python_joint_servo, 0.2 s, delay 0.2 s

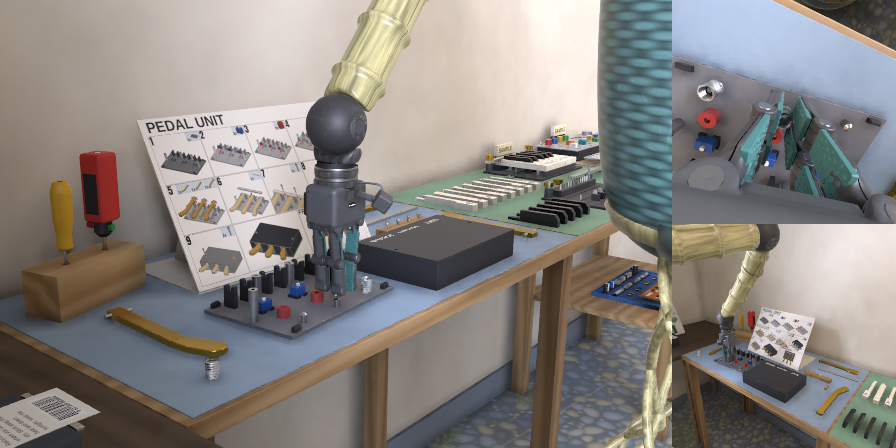R joints 105 16 38 112 -94 -41 87, 600 -32 51, 0 0 -100, -7 100 0, 14. Torso joints 804. Camera -124 826 432, 62 -74 -26, -76 -65 0
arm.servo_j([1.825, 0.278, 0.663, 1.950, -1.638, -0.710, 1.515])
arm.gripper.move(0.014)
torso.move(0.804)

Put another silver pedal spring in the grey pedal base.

arm.servo_j([1.813, 0.272, 0.655, 1.942, -1.652, -0.701, 1.524])
arm.gripper.move(0.010)
